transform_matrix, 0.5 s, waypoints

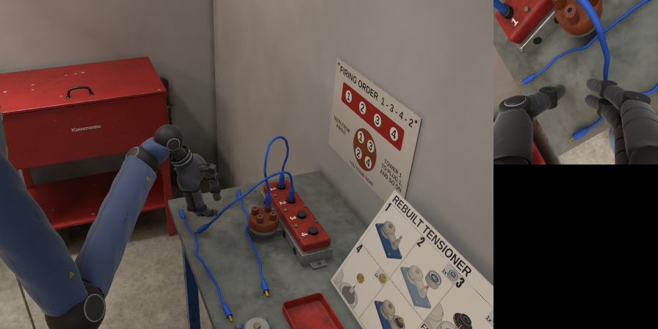R 668 -95 947, 42 -3 -90, -69 -66 -30, 32, tips 0 -28 177, 15 27 178, -15 27 178. Base. Camera 231 -1244 1865, 36 76 -54, 90 -43 1
matrix: 0.585 -0.690 0.425 0.668 -0.754 -0.656 -0.028 -0.095 0.298 -0.304 -0.905 0.947; gripper: 0.032; thumb: 0.000 -0.028 0.177; index: 0.015 0.027 0.178; middle: -0.015 0.027 0.178
base: 0.000 0.000 0.000

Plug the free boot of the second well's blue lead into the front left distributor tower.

matrix: 0.741 -0.464 0.485 0.600 -0.505 -0.861 -0.054 -0.123 0.443 -0.205 -0.873 0.948; index: 0.015 0.026 0.178
base: 0.000 0.001 0.000
